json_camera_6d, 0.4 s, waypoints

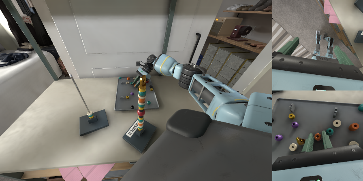R -6 -45 732, -60 76 24, -46 -58 67, 27. L -267 175 67, 0 76 65, 73 -44 52, 110. Base. Head -43 40. Camera 463, 0 -76 -65
{"right": {"position": [-0.006, -0.045, 0.732], "rotation": [-0.653, -0.294, -0.698, -0.460, -0.579, 0.674], "gripper": 0.027}, "left": {"position": [-0.267, 0.175, 0.067], "rotation": [-0.679, -0.474, 0.560, 0.734, -0.439, 0.518], "gripper": 0.110}, "base": [0.000, 0.000, 0.000], "head": [-0.747, 0.704]}

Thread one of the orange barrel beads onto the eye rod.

{"right": {"position": [-0.006, -0.048, 0.729], "rotation": [-0.654, -0.294, -0.698, -0.459, -0.579, 0.674], "gripper": 0.014}, "left": {"position": [-0.267, 0.175, 0.067], "rotation": [-0.679, -0.474, 0.560, 0.734, -0.439, 0.518], "gripper": 0.110}, "base": [0.000, 0.000, 0.000], "head": [-0.744, 0.704]}
